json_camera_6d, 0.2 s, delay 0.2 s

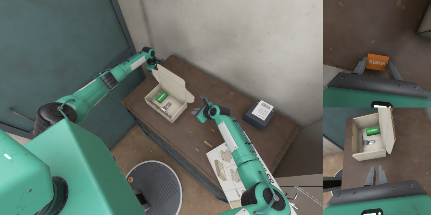R 195 24 920, -37 -1 93, 67 -70 26, 10. L -33 -266 1232, 28 52 81, -56 77 -30, 59. Base. Camera 1004, -14 -45 -88
{"right": {"position": [0.195, 0.024, 0.920], "rotation": [-0.650, -0.712, -0.266, 0.665, -0.702, 0.256], "gripper": 0.010}, "left": {"position": [-0.033, -0.266, 1.232], "rotation": [0.778, 0.369, -0.508, -0.563, 0.769, -0.303], "gripper": 0.059}, "base": [0.000, 0.000, 0.000]}

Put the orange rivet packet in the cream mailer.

{"right": {"position": [0.195, 0.024, 0.920], "rotation": [-0.650, -0.712, -0.266, 0.665, -0.702, 0.255], "gripper": 0.010}, "left": {"position": [-0.040, -0.271, 1.213], "rotation": [0.777, 0.373, -0.506, -0.564, 0.771, -0.297], "gripper": 0.056}, "base": [0.000, 0.000, 0.000]}
